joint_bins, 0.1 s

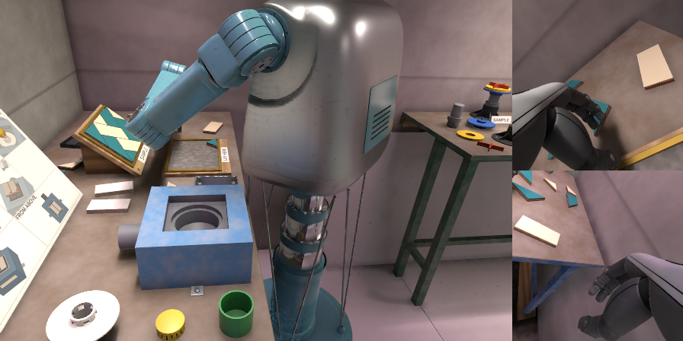R joints 72 86 -90 142 -146 61 -108, 369 -310 113, 0 0 -100, 100 -1 0, 32, tips 15 23 124, 24 70 125, 7 70 126. L joints 50 19 -55 96 33 -72 22, 517 33 63, -1 0 -100, -83 56 1, 47, tips 15 -15 125, 24 -78 126, 7 -75 126. Torso joints 341. Base. Camera -367 776 490, 52 -72 -47, -79 -61 5

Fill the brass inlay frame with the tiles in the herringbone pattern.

128 128 128 128 128 128 128 84 128 128 128 128 128 128 128 128 128 131 114 129 114 108 117 152 149 128 128 128 128 128 128 128 128 128 128 128 128 128
